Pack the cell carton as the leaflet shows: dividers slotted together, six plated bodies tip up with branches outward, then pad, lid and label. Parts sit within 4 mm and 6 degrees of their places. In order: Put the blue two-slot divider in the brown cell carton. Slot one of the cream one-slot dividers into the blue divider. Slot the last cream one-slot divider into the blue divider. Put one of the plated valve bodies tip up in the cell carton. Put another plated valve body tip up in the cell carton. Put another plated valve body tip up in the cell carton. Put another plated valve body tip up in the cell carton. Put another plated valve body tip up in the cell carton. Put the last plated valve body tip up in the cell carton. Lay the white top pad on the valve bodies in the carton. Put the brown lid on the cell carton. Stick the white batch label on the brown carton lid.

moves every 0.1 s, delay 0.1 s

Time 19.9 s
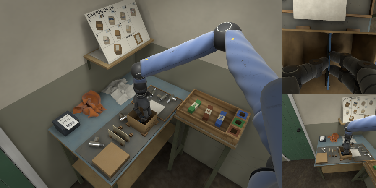C542 R503726451505600496578494437000t500489676i515509678m485510677e592586438

hold
R500499498t500512495i500489495m500489496
Rt500505498i500495498m500496498
Rt500499500i500501500m500501500
R500498499t500498500i500502500m500502500
Rt500497500i500503500m500503500
Ri500503500m500503500
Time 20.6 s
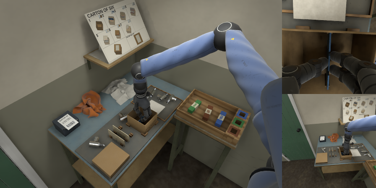C542 R503726451505600496578494437002t500487676i515511678m485512678e592586438

hold
Rt500499500i500503500m500502500
R499497498t500498500
R499489498m500501500
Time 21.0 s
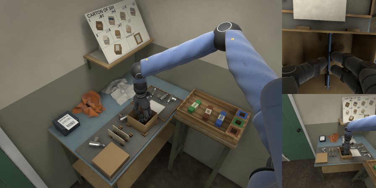C542 R503726450505600496578494437007t500485676i515514678m485514678e592586438

R500478499
R499469497500502500500
R495465493500506500500
R486470483501518500500
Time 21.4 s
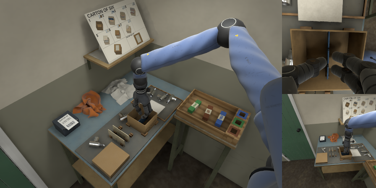C542 R502714449504600496575495434009t500484676i515515678m485515678e595580437

R477479473501530500500e488497499
R473487468501535500500
R472492468501536500500
R474497469501537500500
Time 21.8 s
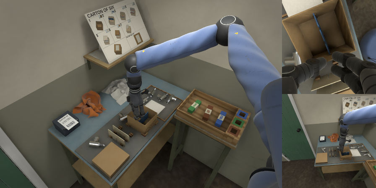C542 R492708438502600497540496408009t500484676i515515678m485515678e591579437

R474499469501537500500
R474501467501536500500e478512500
R474504467501536500500e475512499
R473508468502537500500e474515499
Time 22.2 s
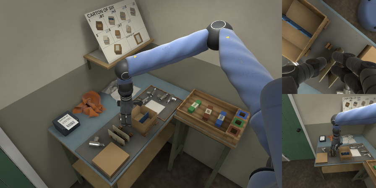C542 R481708425501600498484498401009t500484676i515515678m485515678e583584437

R475513470502535500500e472518498
R480516477501526500500e475511497
R488517485500516500500e479503496
R496510492500507500500e491499498
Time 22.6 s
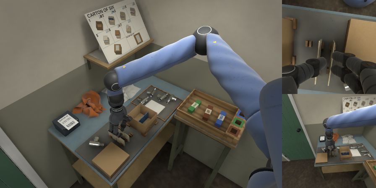C542 R471715414501600500442500419009t500484676i515515678m485515678e570589436

R499502497500502501500
hold
hold
R499509498
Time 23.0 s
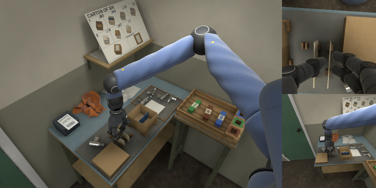C542 R470717413500600500438500421009t500484676i515515678m485515678e567589435

R498519498
R498520498
R499514499
R500510499
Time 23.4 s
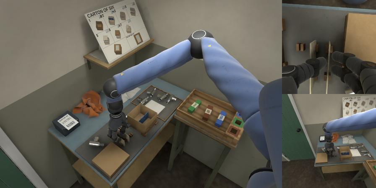C542 R470724413500600499439500421009t500484676i515515678m485515678e566593435

R500506499
R500503498
hold
hold
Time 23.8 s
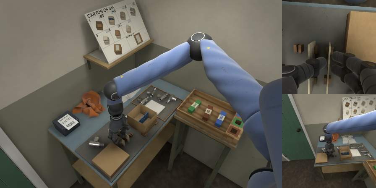C542 R470727412500600500439500421009t500484676i515515678m485515678e565596435

Rt500503500i500496500m500496500
Rt500504500
Ri500495500m500495500
Rt500504500i500495500m500495500
Rt500504500i500495500m500495500
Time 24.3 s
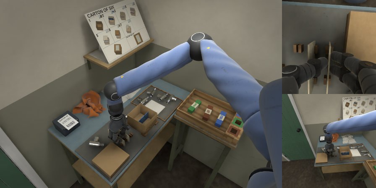C542 R470727412500600500439500421002t500487676i515511678m485511678e565596435

Rt500503499i500498499m500498499
Rt500509495i500494496m500494496
R500499499t500515492i500489494m500489494
Rt500515492i500488494m500488494
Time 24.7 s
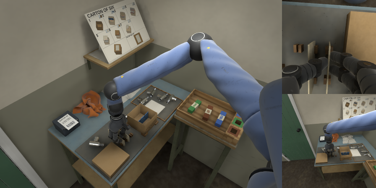C542 R470727412500600500439500421000t500488676i515510678m485510678e565596435

hold
Ri500488495m500488495
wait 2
R500492499e498495499
R500484499
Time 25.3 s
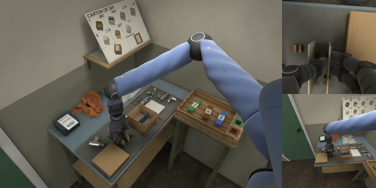C542 R470726413500600499439500421000t500489675i515509677m485509677e565595435

R501473500
R504465502
R511460509
R519459517499500499500e527476502
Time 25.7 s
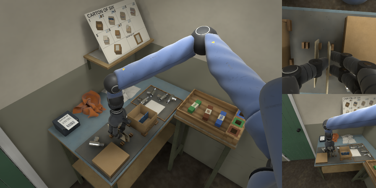C542 R472712415500600500439500421000t500489675i515509677m485509677e571587436

R527465523498500499500e532480502
R531472527497500498500e534485502
R534479530497501498500e533481500
R535484532497501499500e531475497
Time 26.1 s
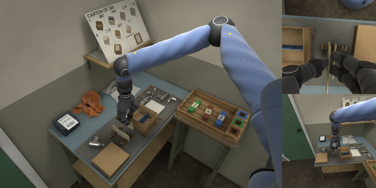C542 R486700427501600496438498421000t500489675i515509677m485509677e587577436

R536488533498500499500
R537491533498500498500
R538496533497500498500
R536499532e526502500
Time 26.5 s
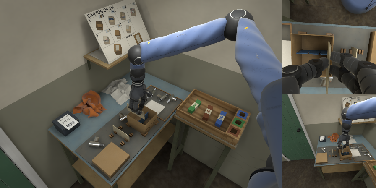C542 R500696440502600492438495422000t500489675i515509677m485509677e598573436

R529503525499500499500e518503500
R519505515499500499500e509506501
R509504506e502505501
R502500501
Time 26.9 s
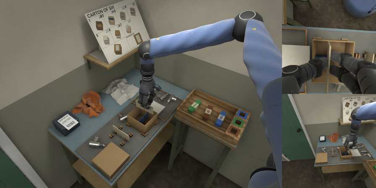C542 R512699451503599490438494422000t500489675i515509677m485509677e608574436

hold
hold
R499504499
R498509499501500499500
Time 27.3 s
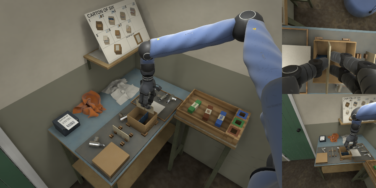C542 R512699451503599490438494422000t500489675i515509677m485509677e608574436

R498509499
R498506498
R499503499
R499501500
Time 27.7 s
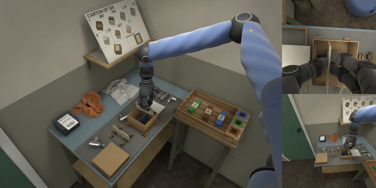C542 R511703451504599491438495422000t500489675i515509677m485509677e606576436

R499501499
R499503498
R500505498501500501500
R501507498502500503500
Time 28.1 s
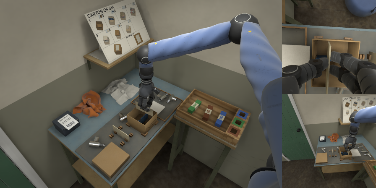C542 R511705451504600491438495422000t500489675i515509677m485509677e606578437

R503510497503500504500
R504512496504500505500
R502513496503500504500
R501513497e504508501
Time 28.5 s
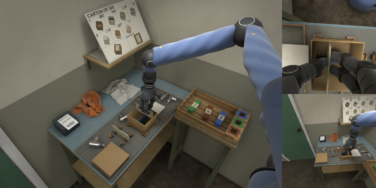C542 R512711451498600496438495421000t500489675i515509677m485509677e612582437

R500512498e499506501
R500510498
R499508498
R500505498
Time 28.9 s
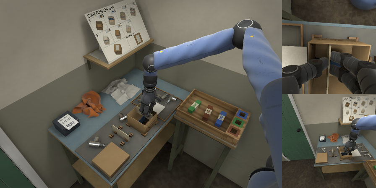C542 R512717450497600496438495421000t500489675i515509677m485509677e611584437

R500502499
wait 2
R500498498
hold
R500500499501500501500
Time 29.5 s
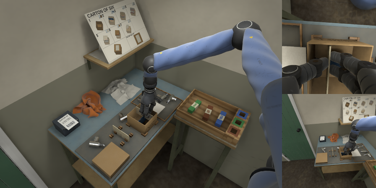C542 R512717450497600496438495421000t500489675i515509677m485509677e611584437

R500501499
R500502498
R499502498
R499502499
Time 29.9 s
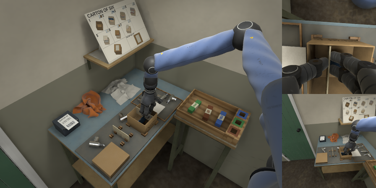C542 R512718450496600496438495421000t500489675i515509677m485509677e612585437

R500502499
R500503498
R500503498
R499502499
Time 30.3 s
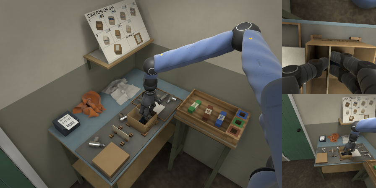C542 R512721450497600496438495421000t500489675i515509677m485509677e611586438

hold
R500499498
hold
R500499499
